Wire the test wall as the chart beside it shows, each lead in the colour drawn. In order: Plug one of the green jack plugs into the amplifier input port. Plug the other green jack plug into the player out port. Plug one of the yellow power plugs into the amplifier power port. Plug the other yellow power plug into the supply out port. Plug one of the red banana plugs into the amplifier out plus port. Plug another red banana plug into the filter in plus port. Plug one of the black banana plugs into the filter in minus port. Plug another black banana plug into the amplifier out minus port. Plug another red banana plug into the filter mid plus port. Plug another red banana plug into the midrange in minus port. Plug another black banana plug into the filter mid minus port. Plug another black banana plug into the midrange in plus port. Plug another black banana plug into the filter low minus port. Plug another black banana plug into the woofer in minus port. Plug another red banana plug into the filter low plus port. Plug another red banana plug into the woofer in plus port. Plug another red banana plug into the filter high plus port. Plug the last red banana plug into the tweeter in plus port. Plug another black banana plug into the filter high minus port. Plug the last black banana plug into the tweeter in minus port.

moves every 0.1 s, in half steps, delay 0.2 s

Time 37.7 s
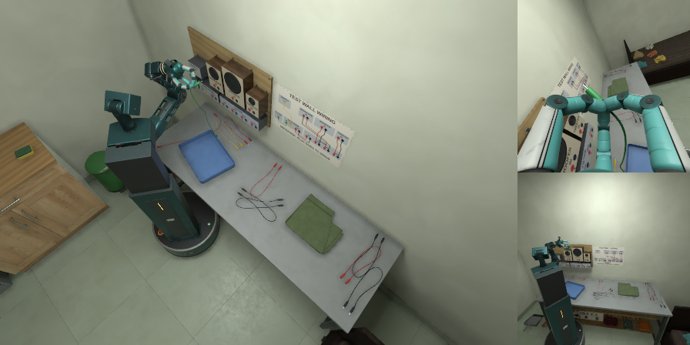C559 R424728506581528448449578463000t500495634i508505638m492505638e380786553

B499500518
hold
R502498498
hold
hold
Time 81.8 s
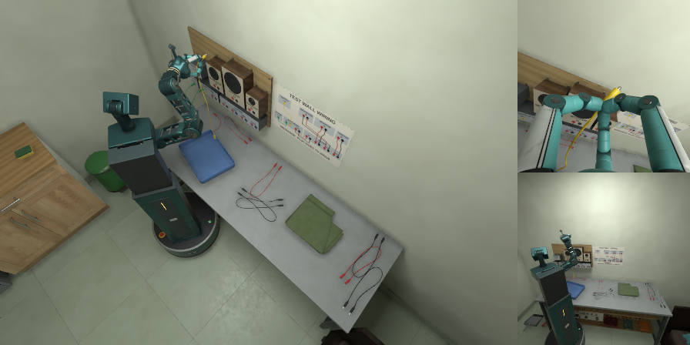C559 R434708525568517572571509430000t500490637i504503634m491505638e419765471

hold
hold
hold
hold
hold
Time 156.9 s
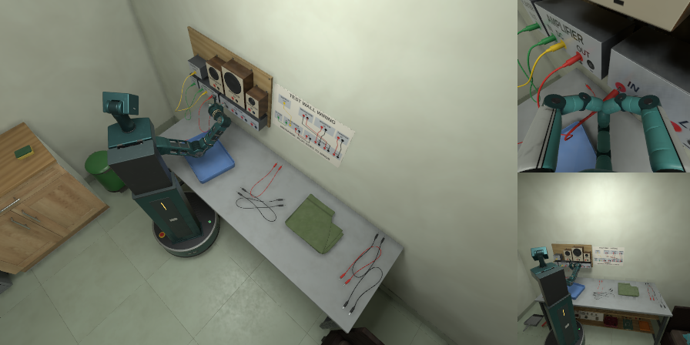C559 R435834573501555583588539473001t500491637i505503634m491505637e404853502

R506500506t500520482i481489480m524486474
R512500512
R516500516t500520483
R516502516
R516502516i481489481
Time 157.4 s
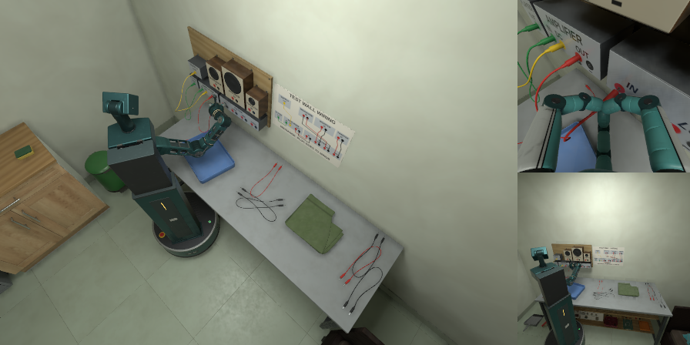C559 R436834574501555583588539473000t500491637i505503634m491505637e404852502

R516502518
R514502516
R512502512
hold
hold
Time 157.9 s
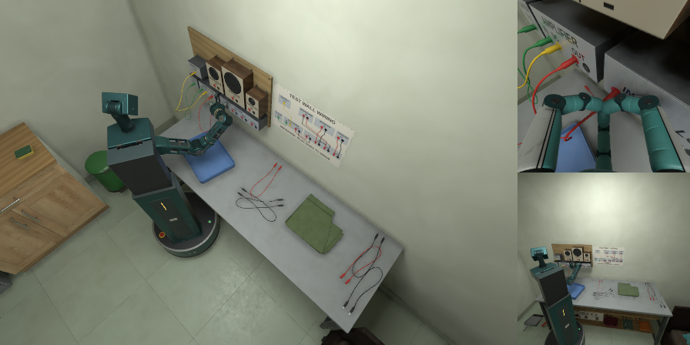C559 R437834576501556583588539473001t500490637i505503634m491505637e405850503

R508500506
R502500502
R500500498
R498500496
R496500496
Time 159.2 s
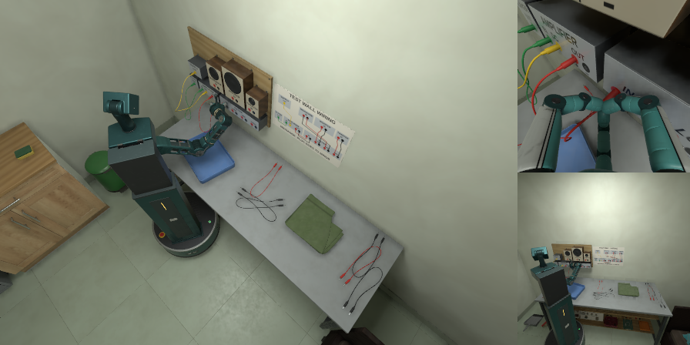C559 R437834576502555583588539472001t500490637i505503634m491505638e404851503

R500488480t500490501m492505501
R500482470t500497500m496503501
R500468450
R498458430498504502500
R502464410494520510500m501500500
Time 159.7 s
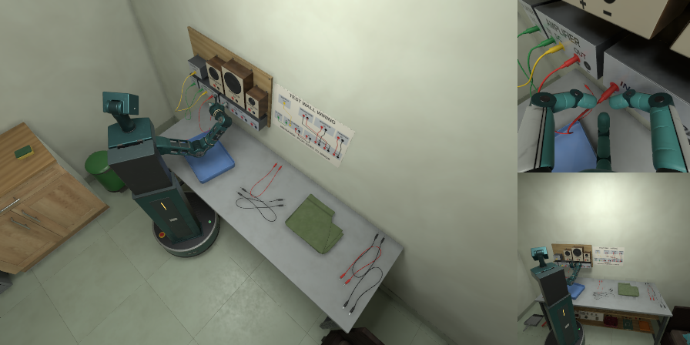C559 R437831571502555583588539472022t500480637i516509636m483510636e405851501

R504480396490536518500
R504494386488548524500
R504500384486554526500
R504504384486558528500
R504506384488560528500
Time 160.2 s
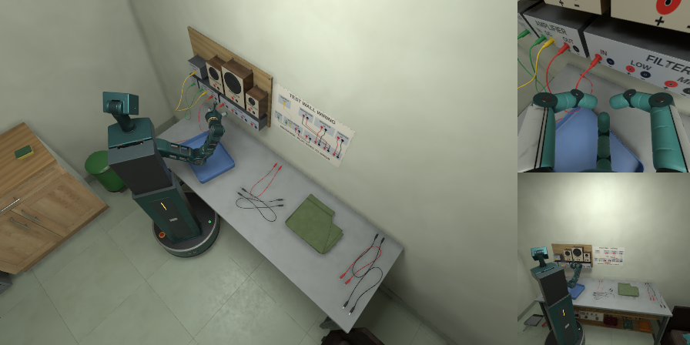C559 R438825544517563576570547446021t500481637i516509636m484510636e407853488

R502504384488560528500
R500504386488560528500
R500504396490556524500
R500504408492550520500
R498502430494538516500
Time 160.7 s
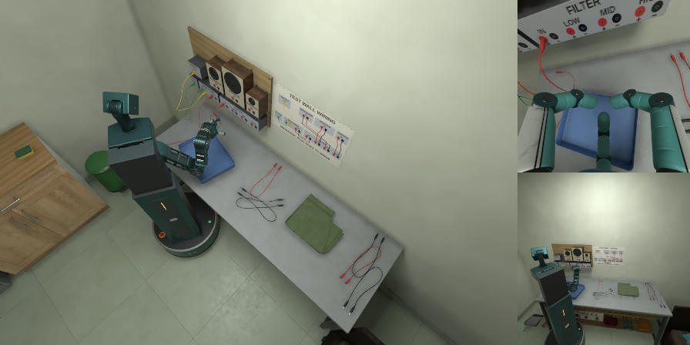C559 R440827513536577554518550416021t500481637i516509636m484509636e406856470

R498500452496528512500
R500500474496516506500
hold
hold
hold
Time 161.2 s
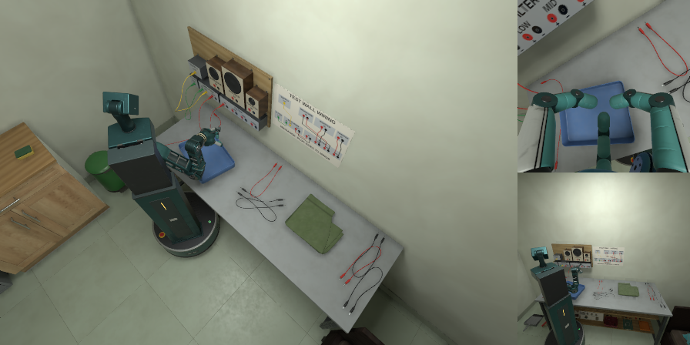C559 R440827498540582540490548413021t500481637i516509636m484509636e406854462

hold
B500500501
B497500508
B491500520
B485500534
R500500496 B480499547
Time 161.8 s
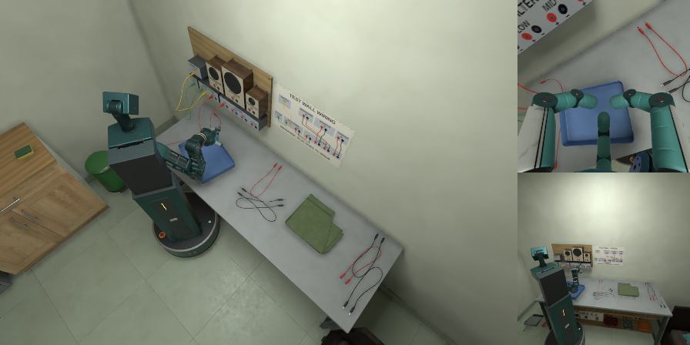C559 R440827499539583540490547412021t500481637i516509636m484509636e406854462

R500500498 B475499559
B471498567
B468498573
R500500500 B467498576
B466498576
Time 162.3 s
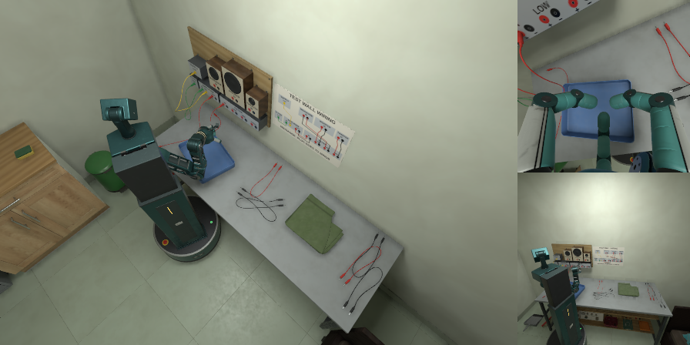C559 R434827504532583547506547412021t500481637i516509636m484509636e408854462

B467498575
B469498570
B473498562
B477498552
B483499540
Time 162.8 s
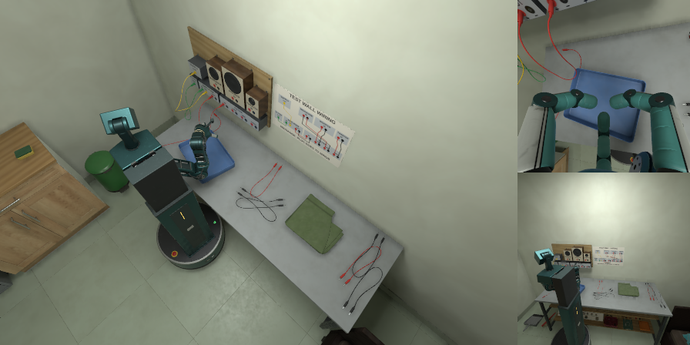C559 R426827510518583554530547417021t500481637i516509636m484509636e412854463

R500500500 B489499525
B494499512
B493499500
R500500500 B484500492
B469500486
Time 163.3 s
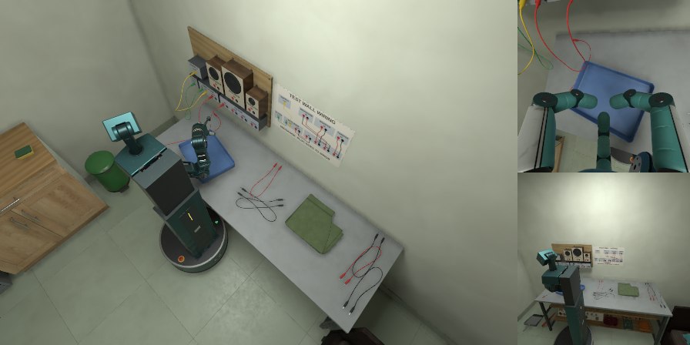C559 R421827512511583555540547422021t500481637i516509636m484509636e413854463

B456500482
B447501477
B440501473
B437501474
B438501475
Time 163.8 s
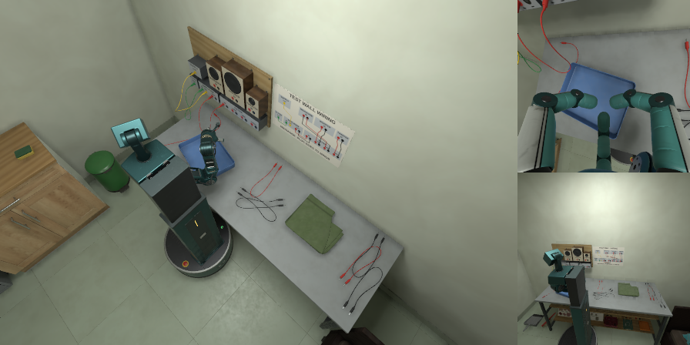C559 R438828498513583555537547420021t500481637i516509636m484509636e428854449

B443501476
B451501479
B461501484
R494500504500500500500 B474500490
B489500496
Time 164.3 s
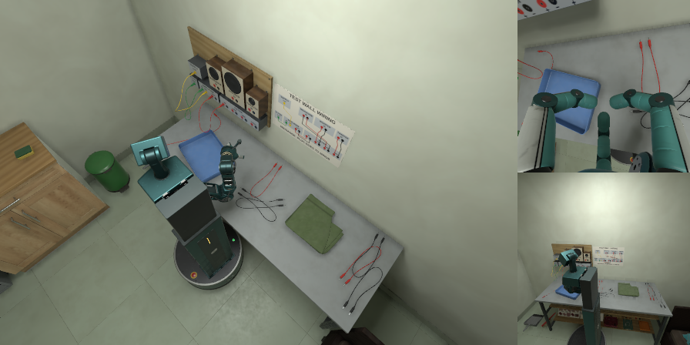C559 R468827470518582554529548417021t500481637i516509636m484509636e453854423

B501500492
B510500480
R498500504 B517500464
B523499450
B527499439
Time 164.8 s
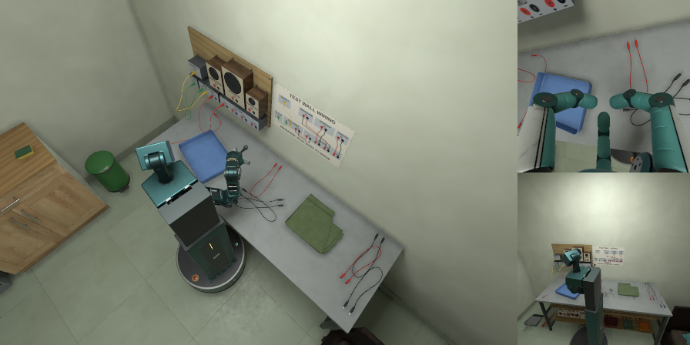C559 R474827464520582553525548416021t500481637i516509636m484509636e458854417

B530498433
R500500502 B531498430
B531498431
B528499438
B523499447
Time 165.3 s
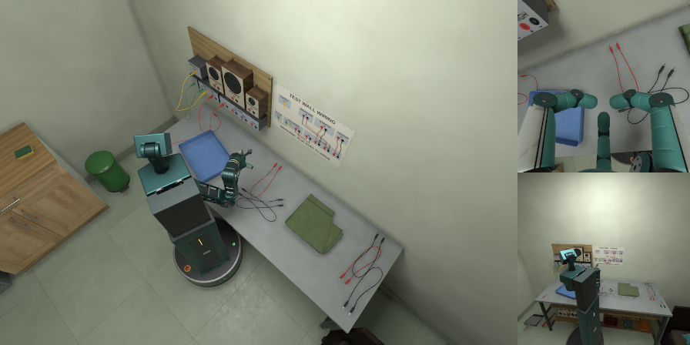C559 R482827458532582547506548412021t500481637i516509636m484509636e455854416

R500500498 B517499459
B511500474
R500500498
R500500500
hold
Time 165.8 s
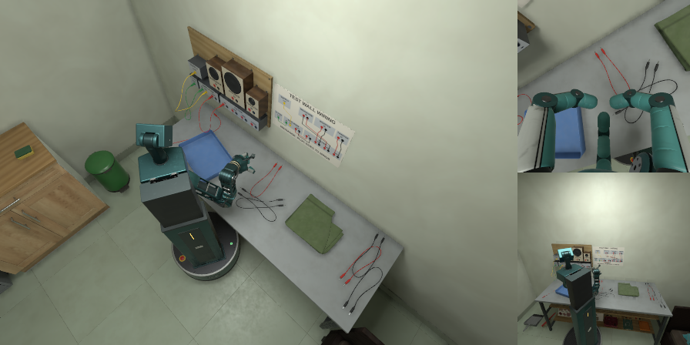C559 R486827453539583541490548413021t500481637i516509636m484509636e453854416

hold
hold
R508514498496498498500
R520530494490496494500
R534548490484492492500
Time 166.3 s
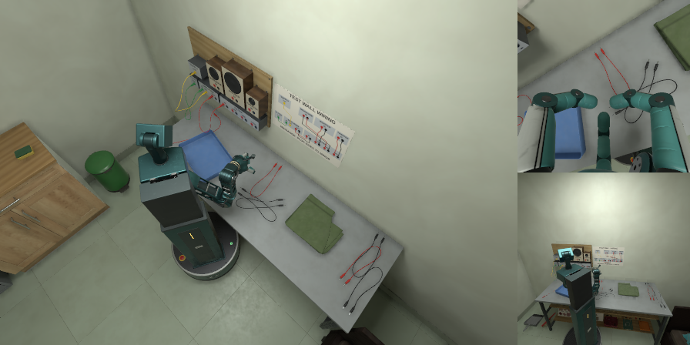C559 R486827453539582541490548413021t500481637i516509636m484509636e453854416

R546562488478490490500
R556578484474488486500
R560588480470486484500
R562592478468484482500
R562594478466482482500
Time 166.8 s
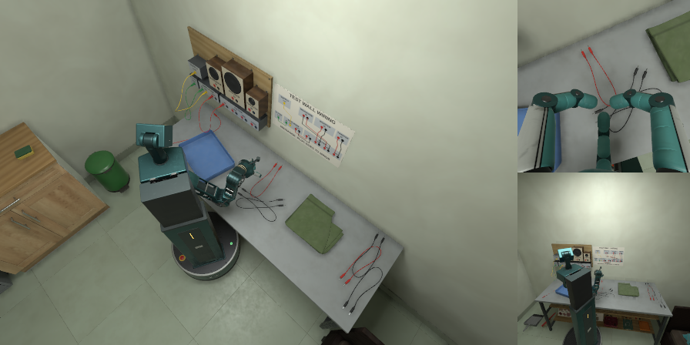C559 R496842450543585530500534406021t500481637i516509636m484509636e448860420

R560594476466482484500
R560594474462480486500
R558592472458476486500
R552588472456474486500
R538588474462474494500
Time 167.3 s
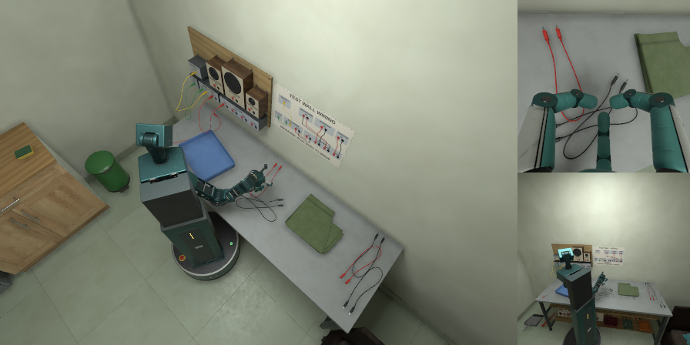C559 R513867443552585512520502402021t500481637i516509636m484509636e441866424

R526584480470478504500
R522568488482488506500
R522548494
R514526498
hold
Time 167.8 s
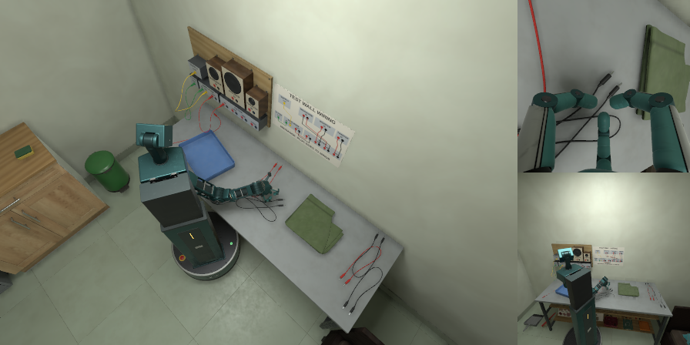C559 R523889437553585498539474412021t500481637i516509636m484509636e441867427

hold
hold
hold
hold
R508512502500496500500
R516524502500492500500
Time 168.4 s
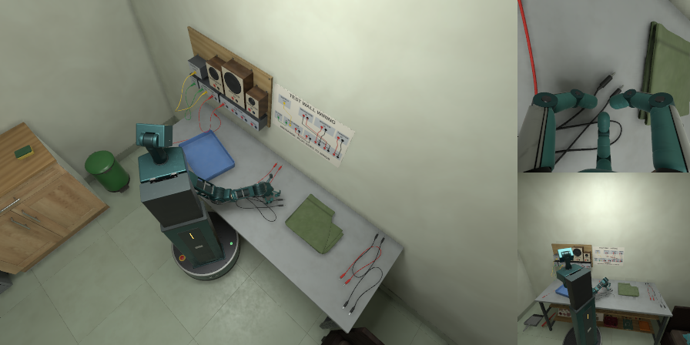C559 R525892437553585498539473412021t500481637i516509636m484509636e441866427

R520530502500490500500
R522532504500490498500
R520534504
R518530502500496500500
R516524500
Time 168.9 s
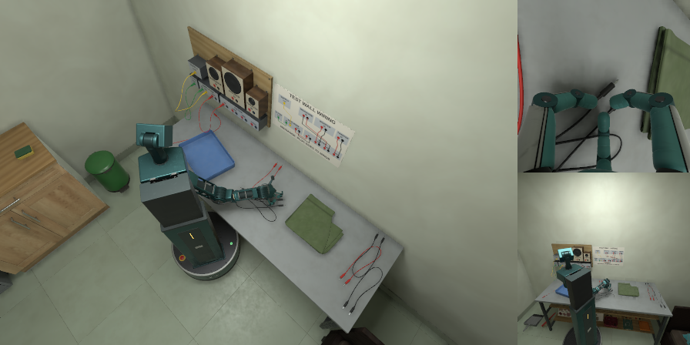C559 R529899438553585501545473415021t500481637i516509636m484509636e443865427

R512518500
R506514500
R504508500
hold
hold
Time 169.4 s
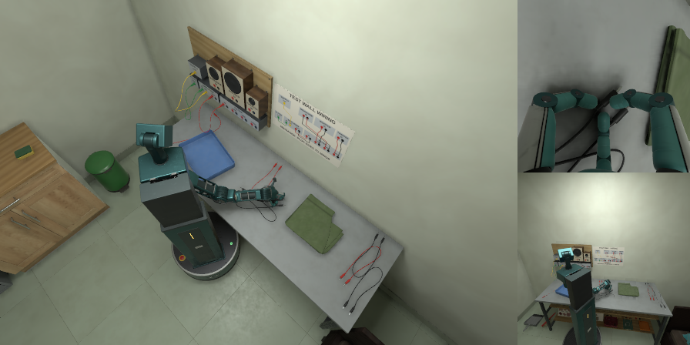C559 R532905438553585502546473415021t500481637i516509636m484509636e445863427

hold
hold
R498502500t500505500i496498500m504498500
hold
R500502500t500505500i496497500m504498500
R500504500t500504500i496497500m504498500
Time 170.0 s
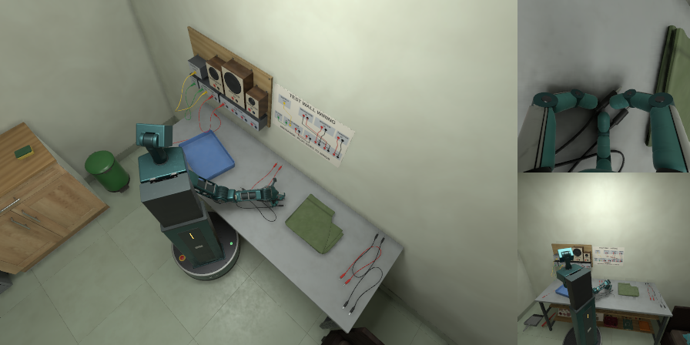C559 R533905438553585502546473415020t500482637i516509637m484509636e445863427

Rt500504500i496497500m504498500
R500504500t500504500i499500500m504498500
Rt500505500m500500499
Rt500503497i495497497m505497496
hold
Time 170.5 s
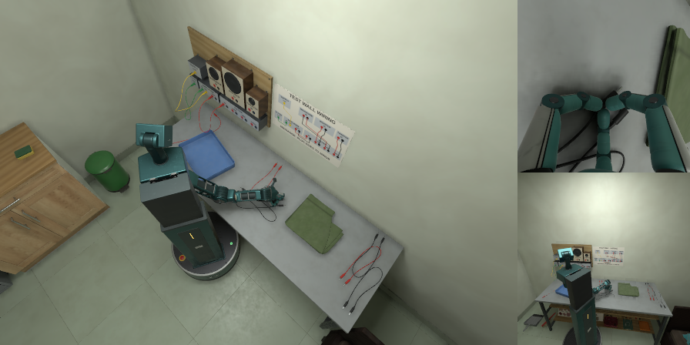C559 R533905438553585502546473415007t500489637i511506637m489506637e445863427

hold
Rm506497496
R498494500
R498476500t500504497m507496495
R500452500t500505496m507496494
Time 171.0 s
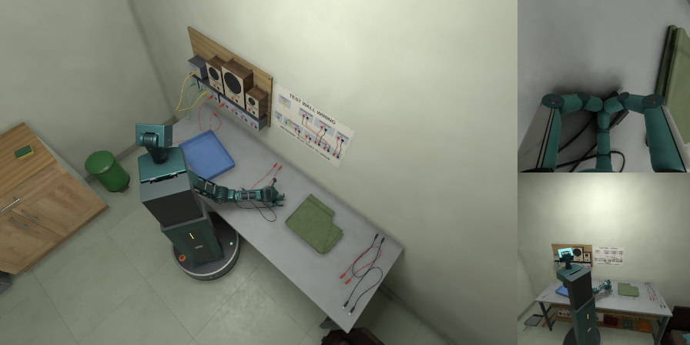C559 R533905438553585502546473415005t500489636i508505634m489506637e445863427

R500430500500500498500t500506496i498499500m508495494
R496414492502502492500t500506496i495497497m508495494
R488406482502504482500t500507496m509495494
R482404472502508472500i495497496m510494493
R476404470502510468500t500508495i494497496m511494492
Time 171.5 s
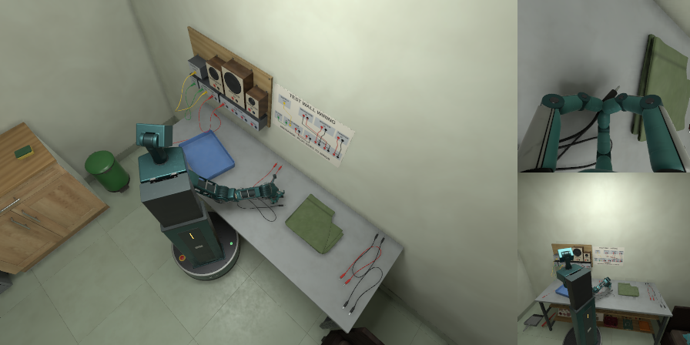C559 R532892438555583502545473415002t500489636i506503633m490506636e447862426

R476402474504510468500t500509494i493496495
R482400480504510468500m512493491
R490400486504512472500t500510493i492495494m513493490
R494398490506512474500i491495493m514492489
R494396492506510476500t500511492m514492488
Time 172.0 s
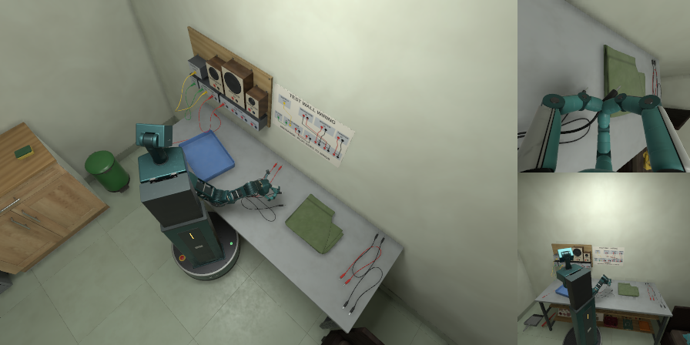C559 R527865431576565499529465411001t500490637i505503633m491505637e441866423

R494396494506508476500t500512492i490494492m515491488
R496396496504508476500t500512491i489494491m516491487
R496398496504508476500t500513491m516491486
R494396496504508476500t500513490i488493490m517490485
R494396496506506478500t500514490i487493489m518490484
